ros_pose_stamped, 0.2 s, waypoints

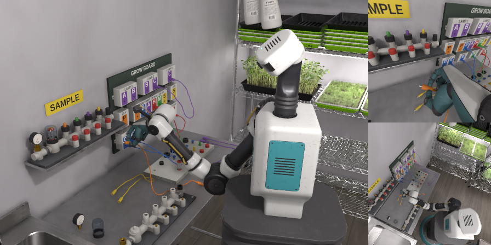R 560 -284 256, 48 27 -84, 50 -86 1, 1, tips 17 34 107, 21 55 108, 7 45 62, -10 44 55, -22 42 50. Base. Camera 91 1060 975, 16 -90 -40, -98 -18 0
pose: {position: {x: 0.5599, y: -0.2844, z: 0.2564}, orientation: {x: -0.925, y: -0.250, z: -0.278, w: 0.072}}
gripper: {position: 0.0011}
thumb: {thumb_x: 0.0172, thumb_y: 0.0343, thumb_z: 0.1065}
index: {index_x: 0.0209, index_y: 0.0554, index_z: 0.1080}
middle: {middle_x: 0.0066, middle_y: 0.0455, middle_z: 0.0619}
ring: {ring_x: -0.0100, ring_y: 0.0436, ring_z: 0.0554}
little: {little_x: -0.0224, little_y: 0.0418, little_z: 0.0504}
base: {forward: 0.0000, left: 0.0000, turn_left: 0.000}

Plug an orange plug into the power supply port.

pose: {position: {x: 0.5603, y: -0.2864, z: 0.2564}, orientation: {x: -0.924, y: -0.251, z: -0.278, w: 0.073}}
gripper: {position: 0.0001}
thumb: {thumb_x: 0.0211, thumb_y: 0.0463, thumb_z: 0.0994}
index: {index_x: 0.0206, index_y: 0.0445, index_z: 0.1011}
middle: {middle_x: 0.0066, middle_y: 0.0455, middle_z: 0.0622}
ring: {ring_x: -0.0100, ring_y: 0.0437, ring_z: 0.0556}
little: {little_x: -0.0221, little_y: 0.0417, little_z: 0.0506}
base: {forward: 0.0120, left: -0.0948, turn_left: -0.051}
